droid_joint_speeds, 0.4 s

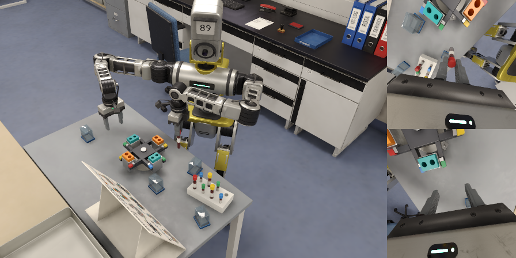R joints 89 92 -79 128 -84 98 -22, 301 -370 173, 0 0 -100, 85 -53 0, 62. L joints 101 6 -83 104 -77 95 2, 317 -50 220, 0 0 -100, -99 11 0, 18. Torso joints 384. Base. Camera 1426 293 1202, -74 -19 -64, -26 97 2

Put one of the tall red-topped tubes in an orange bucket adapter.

[0.00, 0.01, 0.00, 0.01, 0.00, 0.00, 0.00, 0.44, 0.00, -0.01, 0.00, 0.00, 0.00, 0.00, 0.00, 0.89, 0.000, -0.004, 0.000, -0.313]
